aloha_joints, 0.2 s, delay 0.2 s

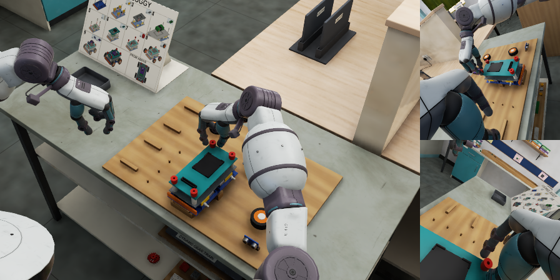R joints 129 25 -75 72 113 -71 -43, 877 42 892, -1 11 -99, 5 99 11, 7, tips 10 37 154, 36 71 156, 9 56 87. L joints 149 72 -82 119 105 -73 5, 643 261 991, -1 2 -100, -69 72 2, 14, tips 21 -34 153, 23 -82 155, 9 -55 93. Torso joints 198. Base. Camera 111 -545 1905, 54 42 -72, 61 -79 0
[2.597, 1.254, -1.439, 2.084, 1.826, -1.272, 0.080, 0.12, 0.021, -0.034, 0.153, 0.023, -0.082, 0.155, 0.009, -0.055, 0.093, 2.257, 0.436, -1.312, 1.250, 1.978, -1.238, -0.743, 0.06, 0.010, 0.037, 0.154, 0.036, 0.071, 0.156, 0.009, 0.056, 0.087, 0.198, 0.000, 0.000, 0.000]

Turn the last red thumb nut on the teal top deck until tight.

[2.597, 1.254, -1.439, 2.084, 1.827, -1.272, 0.080, 0.12, 0.021, -0.034, 0.153, 0.023, -0.083, 0.155, 0.009, -0.055, 0.093, 2.257, 0.436, -1.312, 1.251, 1.978, -1.238, -0.742, 0.00, 0.016, 0.050, 0.153, 0.033, 0.057, 0.153, 0.009, 0.056, 0.086, 0.198, 0.000, 0.000, 0.000]
